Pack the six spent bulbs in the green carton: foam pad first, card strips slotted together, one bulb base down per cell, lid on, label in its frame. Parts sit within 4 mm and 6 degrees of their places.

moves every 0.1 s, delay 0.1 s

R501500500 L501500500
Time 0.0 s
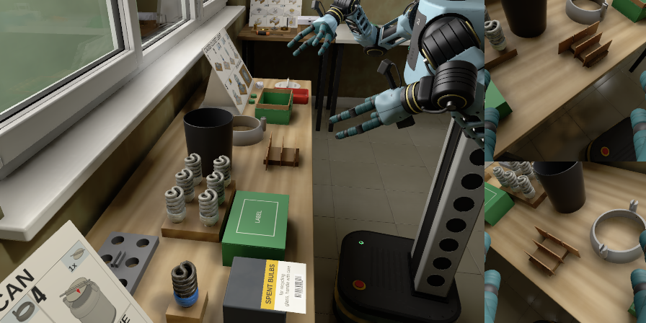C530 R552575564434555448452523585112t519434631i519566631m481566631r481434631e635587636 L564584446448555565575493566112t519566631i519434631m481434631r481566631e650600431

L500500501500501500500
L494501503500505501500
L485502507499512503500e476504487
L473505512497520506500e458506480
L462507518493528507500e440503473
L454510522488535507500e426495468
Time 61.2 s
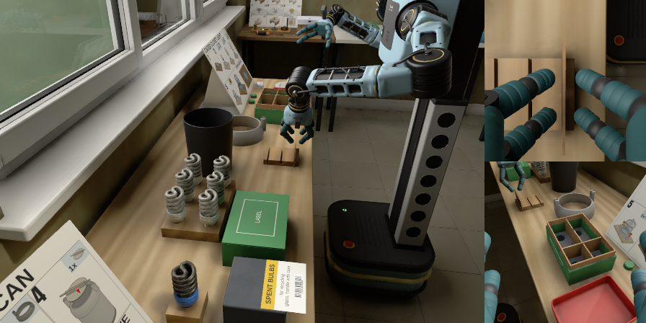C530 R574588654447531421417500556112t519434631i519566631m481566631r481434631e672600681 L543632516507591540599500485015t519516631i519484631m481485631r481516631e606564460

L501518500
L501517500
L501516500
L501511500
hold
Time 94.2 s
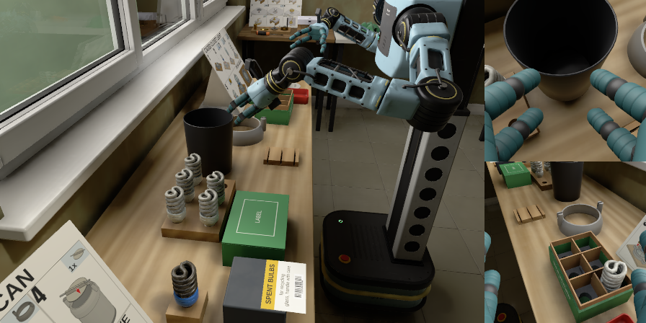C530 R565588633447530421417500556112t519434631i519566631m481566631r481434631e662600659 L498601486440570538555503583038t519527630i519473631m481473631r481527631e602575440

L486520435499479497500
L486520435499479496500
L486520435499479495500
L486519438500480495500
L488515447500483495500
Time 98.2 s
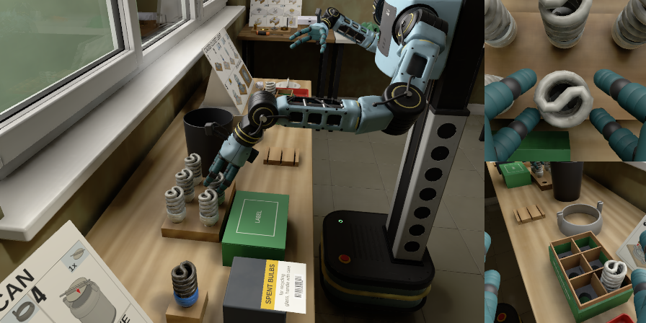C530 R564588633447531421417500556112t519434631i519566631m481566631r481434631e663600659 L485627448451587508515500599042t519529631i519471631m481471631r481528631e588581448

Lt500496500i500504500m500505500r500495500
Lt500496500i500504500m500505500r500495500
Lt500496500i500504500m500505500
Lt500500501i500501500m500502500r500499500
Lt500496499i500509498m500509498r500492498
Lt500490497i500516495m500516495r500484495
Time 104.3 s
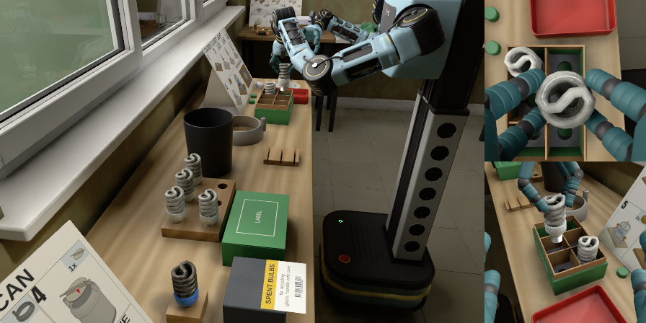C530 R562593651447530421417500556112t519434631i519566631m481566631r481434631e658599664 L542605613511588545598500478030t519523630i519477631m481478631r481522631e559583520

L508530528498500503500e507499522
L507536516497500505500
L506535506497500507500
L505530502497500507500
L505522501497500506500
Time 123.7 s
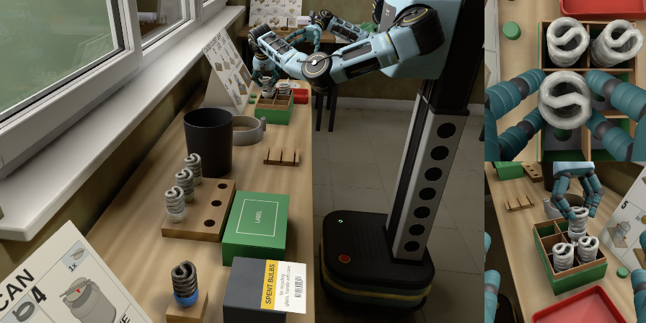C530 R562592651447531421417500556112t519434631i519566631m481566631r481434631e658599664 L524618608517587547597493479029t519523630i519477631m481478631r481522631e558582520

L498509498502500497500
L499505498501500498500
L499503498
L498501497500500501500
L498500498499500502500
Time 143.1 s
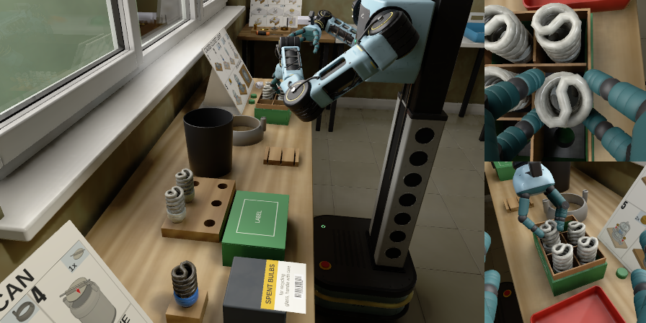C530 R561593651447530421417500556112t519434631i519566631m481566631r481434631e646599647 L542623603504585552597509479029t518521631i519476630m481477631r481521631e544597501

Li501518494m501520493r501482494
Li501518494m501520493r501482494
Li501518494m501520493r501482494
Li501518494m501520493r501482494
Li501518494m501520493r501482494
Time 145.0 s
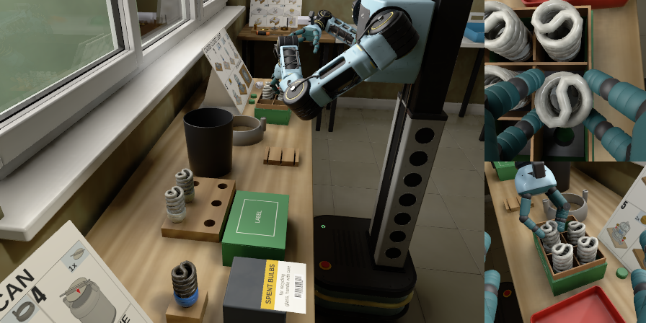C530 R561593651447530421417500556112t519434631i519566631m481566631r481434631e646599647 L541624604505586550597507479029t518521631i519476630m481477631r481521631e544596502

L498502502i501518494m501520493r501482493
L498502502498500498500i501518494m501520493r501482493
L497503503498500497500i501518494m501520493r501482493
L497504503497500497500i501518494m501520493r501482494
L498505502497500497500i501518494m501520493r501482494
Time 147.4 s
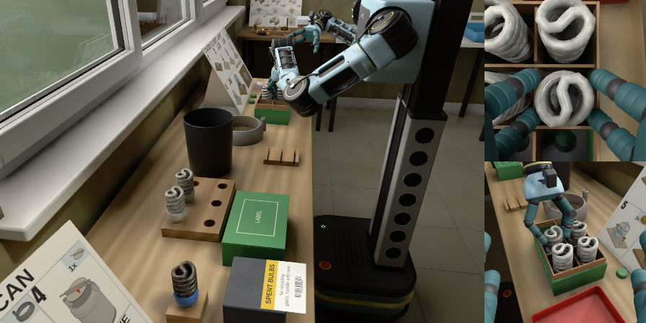C530 R561593651447530421417500556112t519434631i519566631m481566631r481434631e646599647 L540627606509588546598501479038t519527631i519473631m481472631r481526631e544595506

hold
hold
hold
hold
hold
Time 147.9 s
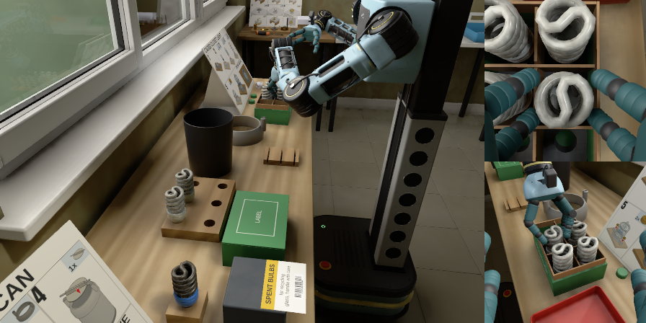C530 R561593651447530421417500556112t519434631i519566631m481566631r481434631e646599647 L540627606509588546598501479039t519527631i519473631m481472631r481527631e544595506

hold
hold
hold
hold
L501487499
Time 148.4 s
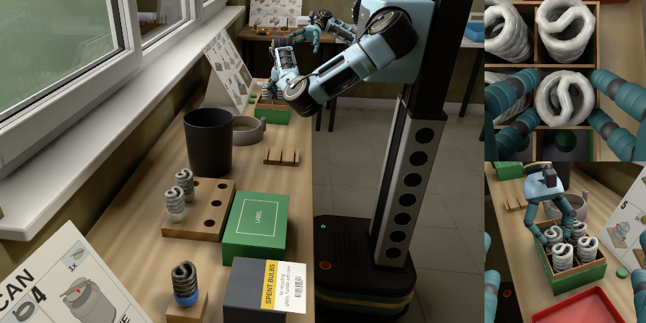C530 R561593651447530421417500556112t519434631i519566631m481566631r481434631e646599647 L540627606509588546598501479039t519527631i519473631m481472631r481527631e544595506

L500473498
L497457491502498500500
L493449482504495500500
L488449468508491500500e491494470
L482454457511488500500e495499455
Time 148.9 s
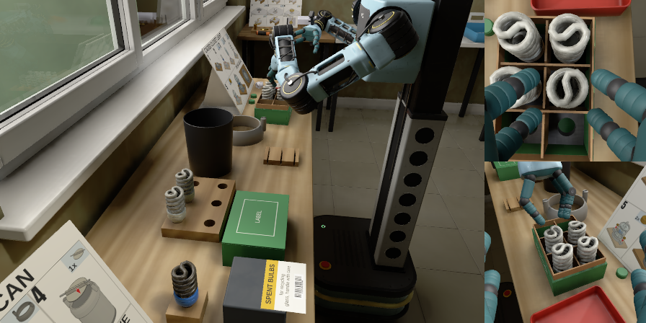C530 R561593651447530421417500556112t519434631i519566631m481566631r481434631e646599647 L538614602508587549598501482039t519527631i519473631m481472631r481527631e542593505

L479458449514486500500
L477462445515485500500
L476466443515484500500
L474471442513484500500
L472477441509483500500
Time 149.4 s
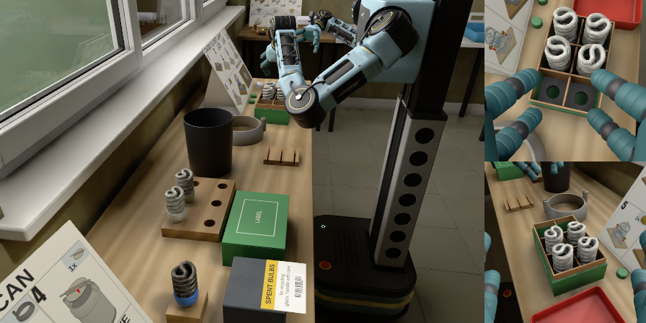C530 R561593651447530421417500556112t519434631i519566631m481566631r481434631e646599647 L528595580494574567600503505039t519527631i519473631m481472631r481527631e544594478

L470483439505482501500
L468489439502481501500
L467494439500481501500
L466498439499481501500
L466500438499481500500
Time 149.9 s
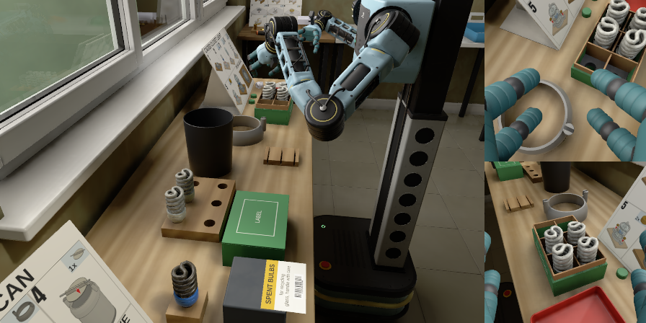C530 R561593651447530421417500556112t519434631i519566631m481566631r481434631e646599647 L516591557478571567596503529039t519527631i519473631m481472631r481527631e551592462

L467500438499481500500
L468500437499481501500
L470500436499480501500
L473500434499480501500
L478500433499480500500
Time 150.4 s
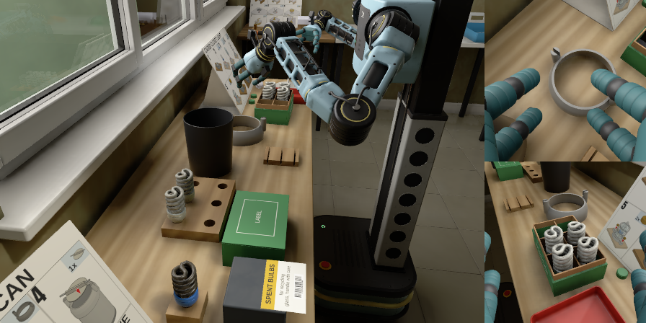C530 R561593650447530421417500556112t519434631i519566631m481566631r481434631e646599647 L501591529459571557583504555039t519527631i519473631m481472631r481527631e565585442

L482500432500479500500
L486500431500479500500
L488499432500479500500
L489500432499480500500
L488501432499480499500
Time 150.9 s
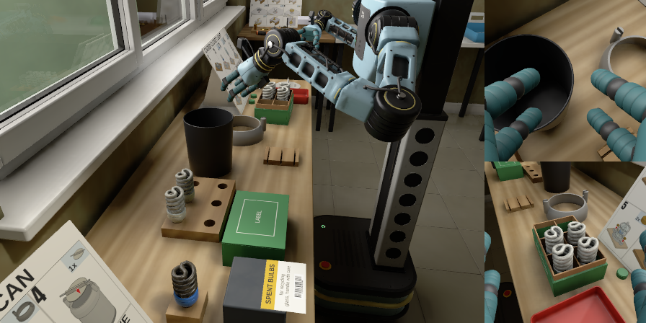C530 R561593650447530421417500556112t519434631i519566631m481566631r481434631e646599647 L494590501444570544564502577039t519527631i519473631m481472631r481527631e581577432

L486506431499479499500
L482511432500478499500
L478518435499479498500
L475524439499481496500
L471530444499483495500
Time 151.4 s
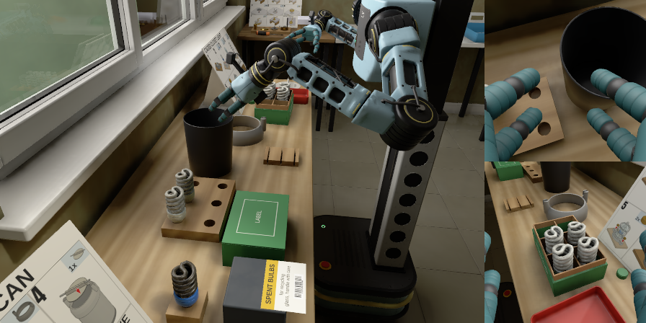C530 R561593650447530421417500556112t519434631i519566631m481566631r481434631e646599647 L487594476436571529543501590039t519527631i519473631m481472631r481527631e588583433

L468534448499484496500
L467536450499484496500
L468535453499484496500e482492499
L473530460499486497500
L479523469499489498500
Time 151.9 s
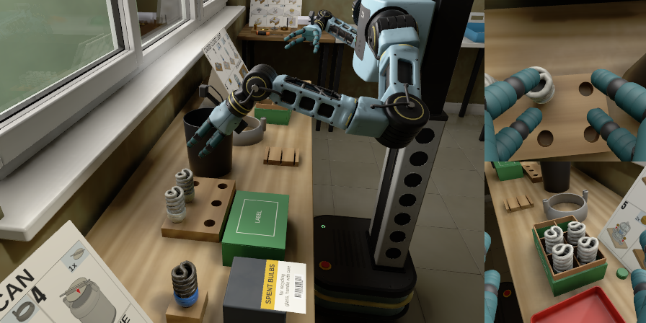C530 R561593650447531421417500556112t519434631i519566631m481566631r481434631e646599647 L473609454437576514520499598039t519527631i519473631m481472631r481527631e582581433

L488514481
hold
L499502496
hold
L501500499
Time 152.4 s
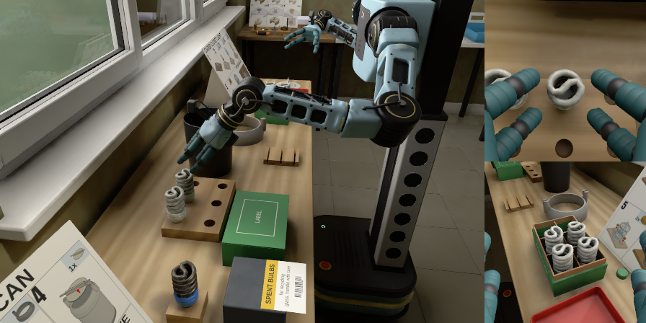C530 R561593650447531421417500556112t519434631i519566631m481566631r481434631e646599647 L469613449437577510515499599039t519527631i519473631m481472631r481527631e580581434

hold
L499501501499500498500t500507500i500493499m500493500r500508500
L496504502499500495500
L492507502498500491500
L489510502497500488500i500497500
L489512502497500488500
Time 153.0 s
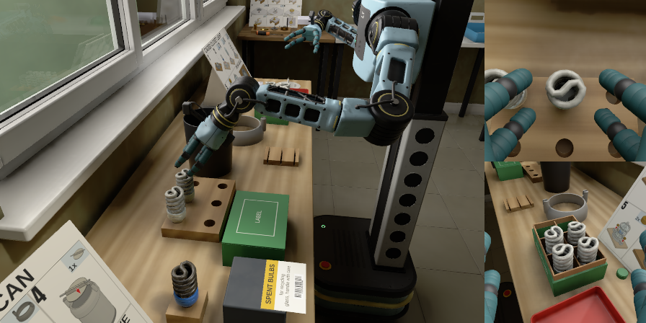C530 R561593650447531421417500556112t519434631i519566631m481566631r481434631e646599647 L468615450442581509515500599051t519534631i519466631m481466631r481534631e576580435

L491514503498500491500
L495516502499500494500
L498518501
L500519500
L501519501
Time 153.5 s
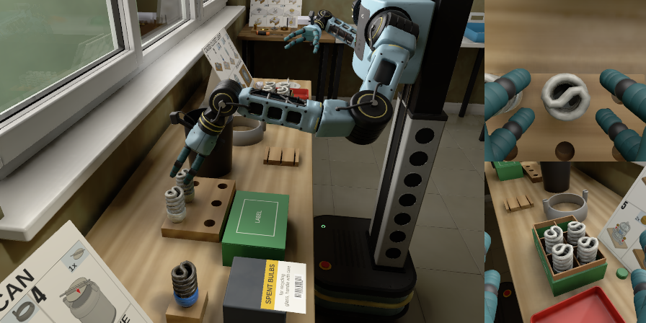C530 R561593650447531421417500556112t519434631i519566631m481566631r481434631e646599647 L465623450451587507515500599053t519534631i519465631m481466631r481535631e567583440

L501516501
L501510500
hold
hold
hold
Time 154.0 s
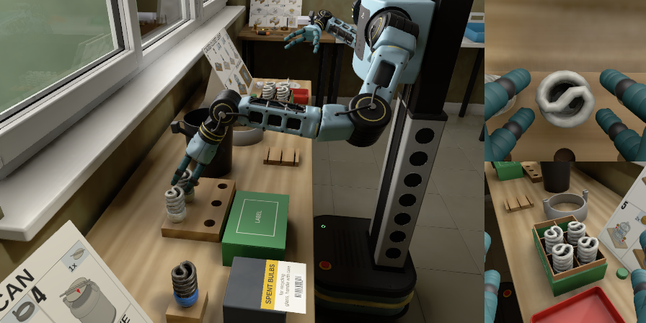C530 R561593650447531421417500556112t519434631i519566631m481566631r481434631e646599647 L465627450451587507515500599053t519534631i519465631m481466631r481535631e568584440

hold
hold
hold
L501499501
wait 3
Lt500495500i500505500m500505500r500495500
hold
Lt500495500i500505500
Lt500495500i500505500m500505500r500495500
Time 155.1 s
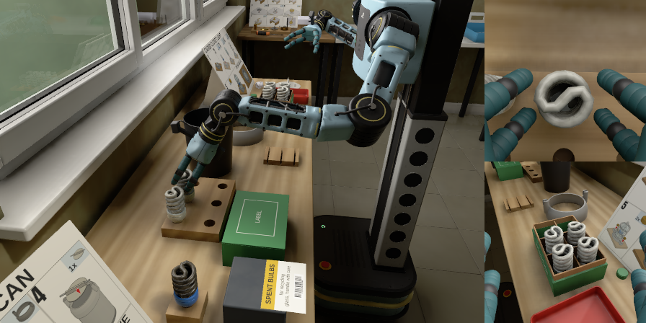C530 R561593650447531421417500556112t519434631i519566631m481566631r481434631e646599647 L465627450451587507515500599047t519531631i519468631m481468631r481532631e568584440

Lt500495500i500505500m500505500r500496500
Lt500495500i500505500m500505500r500496500
Lt500495500i500505500m500505500r500496500
Lt500495500i500505500m500505500r500496500
Lt500501500i500501500m500505500r500496500
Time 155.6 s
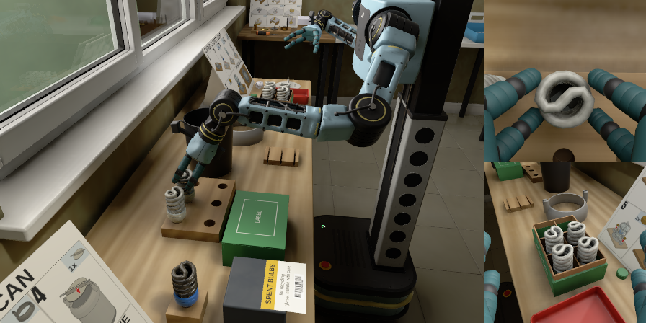C530 R561593650447531421417500556112t519434631i519566631m481566631r481434631e646599647 L465627450451587507515500599034t519524631i519474631m481474631r481527631e568584440

Lt500501500i500499500m500499500r500496500
Lr500499501
Lt500493498i500508498m500507498r500494498
Lt500489497i500515496m500515496r500488496
Lt500489497i500516495m500516495r500486495
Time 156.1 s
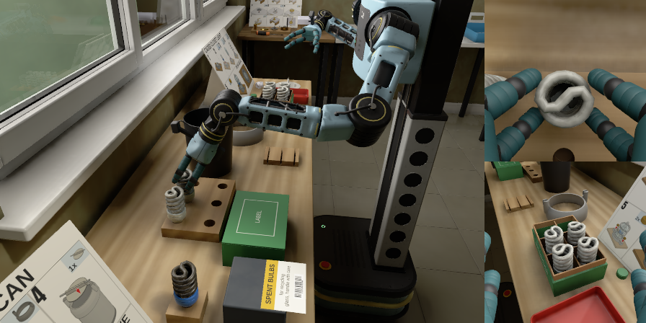C530 R561593650447530421417500556112t519434631i519566631m481566631r481434631e646599647 L465627450451587507515500599034t519524631i519474631m481475631r481524631e568584440

Li500515496m500515496
hold
Lm500515496
Li500515495r500487496
Lt500490497m500516495r500486496
Li500516495
hold
L500492500t499489497i500517495m500517495r500485495
L500480500
L502464504500502501500i500517494m500518494r500484495
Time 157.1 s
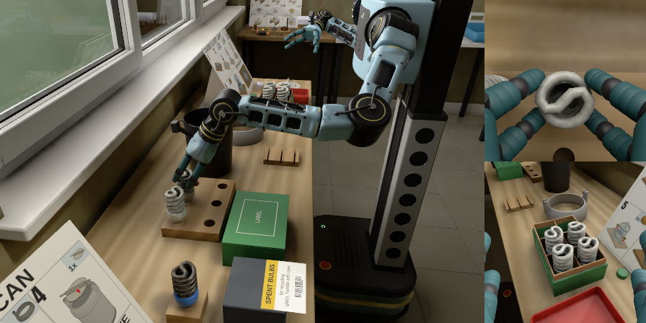C530 R561593650447531421417500556112t519434631i519566631m481566631r481434631e646599647 L465625450451587507515500599029t519522631i519477631m481477631r481522630e567584440

L505450509500505501500t500488497i500518494m500519494r500483495e498483492
L509442518500509500500t500487496i500519493m500520493r500482494e497479491
L512439526500513500500
L515440532500517500500
L516440535500519500500
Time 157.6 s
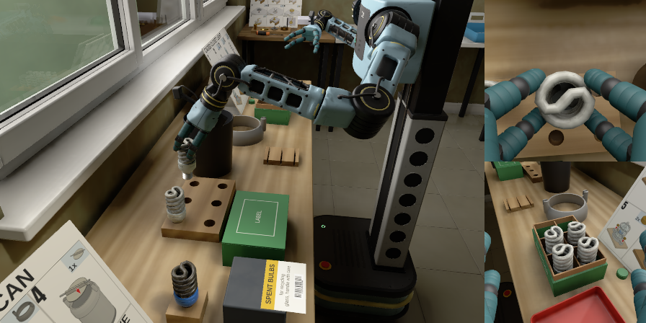C530 R561593650447531421417500556112t519434631i519566631m481566631r481434631e646599647 L467605457452587512525501597028t519522631i519477631m481477631r481522630e567578437

L516441536500519499500
L516441536500519499500
L518443537500520499500
L522447540500521500500
L527455542500522500500
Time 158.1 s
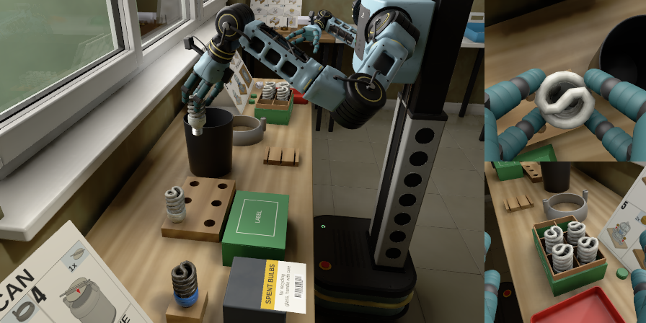C530 R561593650447531421417500556112t519434631i519566631m481566631r481434631e646599647 L474582472457587524550501587028t519522630i519477631m481477631r481522630e561572438

L532467544500523500500
L538481545500524499500
L542495546500525499500e505496495
L546506546500525499500e510497492
L549513546500524499500
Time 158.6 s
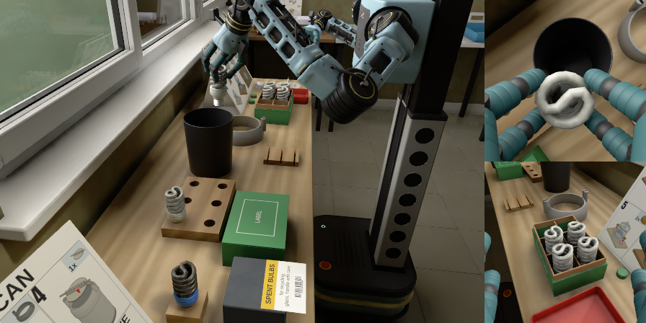C530 R561593650447530421417500556112t519434631i519566631m481566631r481434631e646599647 L489572493468587536577502564028t519522630i519477631m481477631r481522630e558570439

L548517548501524499500
L545518550501524499500
L540519554501524499500
L534520557500523499500
L527521560500522499500
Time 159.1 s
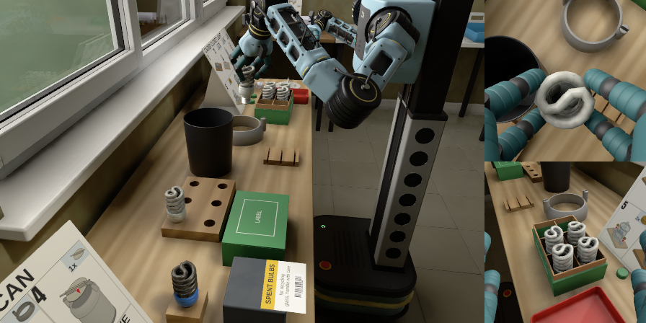C530 R561593650447531421417500556112t519434631i519566631m481566631r481434631e646599647 L505579511480588544592502538028t519522630i519477631m481477631r481522630e559573440

L520521563500520499500
L515521565500519499500
L512521566500518499500
L510522567500518500500
L510523566501517500500
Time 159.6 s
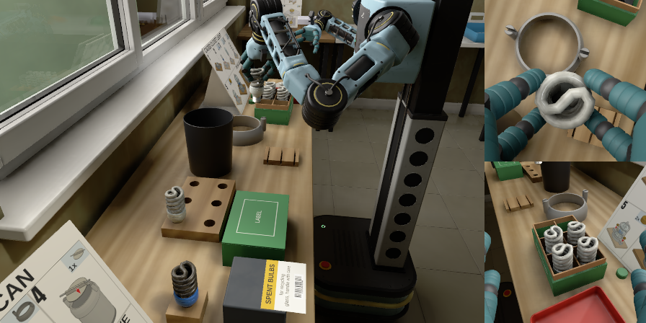C530 R561593650447531421417500556112t519434631i519566631m481566631r481434631e646599647 L512588538494588546599500512028t519522630i519477631m481477631r481522630e548581454

L510523566501516500500
L511524565501515500500
L511524565500514501500
L511524564500513501500
L511522557500512501500
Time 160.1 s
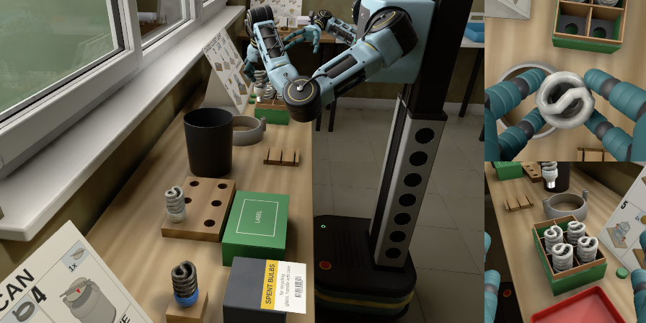C530 R561593651447531421417500556112t519434631i519566631m481566631r481434631e647599647 L516598565505589546599500489028t519522630i519477631m481477631r481522630e539585475

L510518546501509501500
L507513531501506501500
L504507517
L502503507501502500500
hold
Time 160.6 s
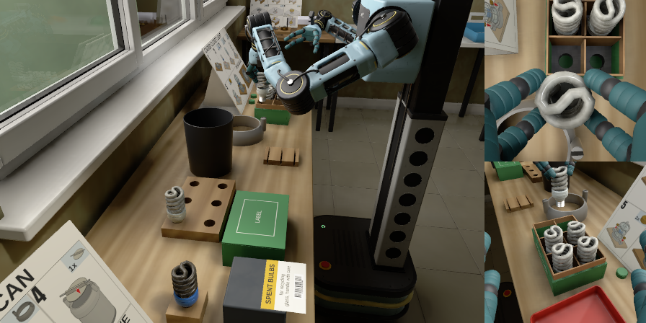C530 R561593651447530421417500556112t519434631i519566631m481566631r481434631e647599647 L519604580510589545598500479028t519522630i519477631m481477631r481522630e537586489

hold
L501499499
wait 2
L501499498
hold
L501500498
L501500498
hold
